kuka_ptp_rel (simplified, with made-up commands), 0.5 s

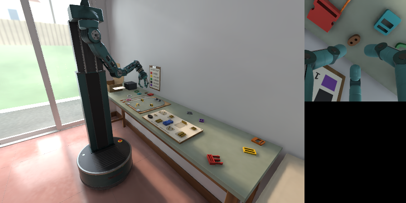R joints -109 29 80 -42 -98 -93, -9 491 84, -4 19 -98, -96 -27 -2, 32, tips 0 -24 152, 21 12 152, -21 12 152. Torso joints 687. Base. Camera 1197 -269 463, -76 54 -36, 58 81 0

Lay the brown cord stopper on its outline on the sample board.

PTP_REL {A1 -0.23, A2 7.57, A3 -16.52, A4 1.76, A5 4.67, A6 -6.79}
GRIP(32.6)
